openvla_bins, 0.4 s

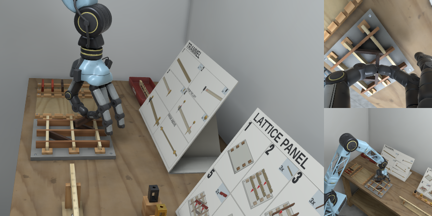R -215 22 1226, -12 92 38, 87 28 -40, 0, tips 0 -14 159, 30 95 176, 0 9 160, -30 95 176. Camera 569, 11 -92 -38

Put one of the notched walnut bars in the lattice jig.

133 148 115 127 137 130 0 128 128 128 128 128 128 128 128 128 128 128 128
